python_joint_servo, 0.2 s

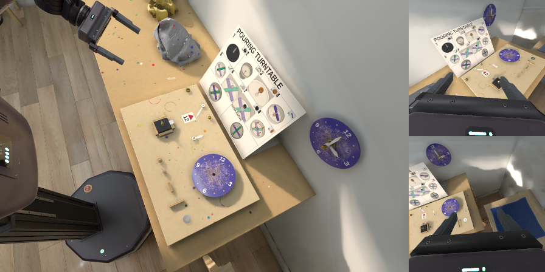R joints 70 126 -28 141 -74 23 -41, 340 -403 426, 59 -7 -80, -24 -97 -9, 93. L joints -30 51 48 140 -65 0 -118, 424 259 304, 68 -51 -52, -67 -72 -18, 110. Torso joints 789. Base. Camera 390 -301 767, 24 36 -90, 91 -42 7
right.servo_j([1.216, 2.202, -0.494, 2.453, -1.299, 0.399, -0.713])
right.gripper.move(0.093)
left.servo_j([-0.525, 0.887, 0.842, 2.439, -1.139, 0.004, -2.055])
left.gripper.move(0.110)
torso.move(0.789)
base.move(0.000, 0.000, 0.000)

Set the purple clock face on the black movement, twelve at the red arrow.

right.servo_j([1.140, 2.163, -0.572, 2.376, -1.166, 0.444, -0.845])
right.gripper.move(0.070)
left.servo_j([-0.472, 1.020, 0.673, 2.438, -1.075, -0.084, -2.005])
torso.move(0.790)
